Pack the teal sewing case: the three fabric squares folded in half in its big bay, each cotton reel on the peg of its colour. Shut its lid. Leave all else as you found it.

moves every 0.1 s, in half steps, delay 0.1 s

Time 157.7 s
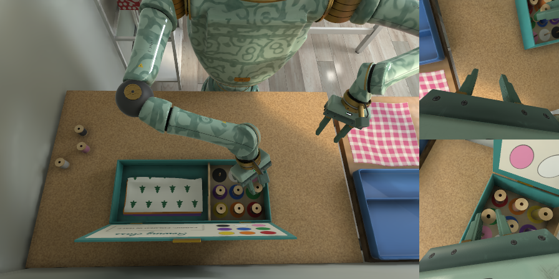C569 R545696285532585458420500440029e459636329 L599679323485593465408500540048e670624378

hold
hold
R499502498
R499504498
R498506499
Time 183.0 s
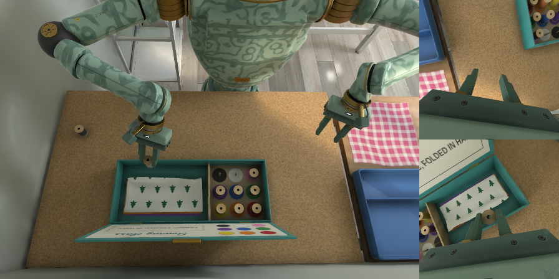C569 R467684301486585449403500526029e410630363 L599679323485593465408500540048e670624378

R615498496500474500500e556500426
R615500496499474498500e561502430
R615500496499474498500
R615498496500474500500e572494433
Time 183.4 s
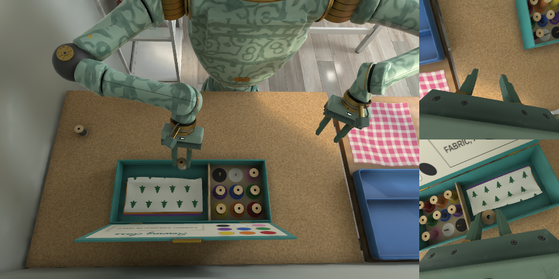C569 R492684300496585447400500507029e424630347 L599679323485593465408500540048e670624378

R615498496500474500500e576486439
R612500497499474498500e579484448
R591506499499478498500e564482461
R569514501499484498500
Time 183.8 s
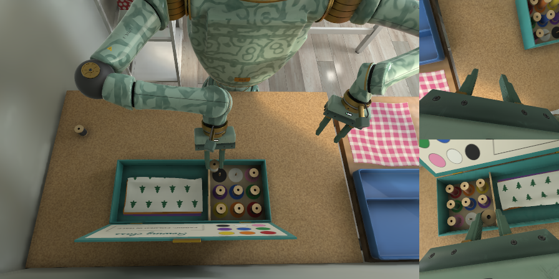C569 R515685299505585447401499489029e441627335 L599680323485593465408500540048e670624378

R560518499502488499500
R556518499502490499500e548496480
R541518499499492498500e538492487
R527518499
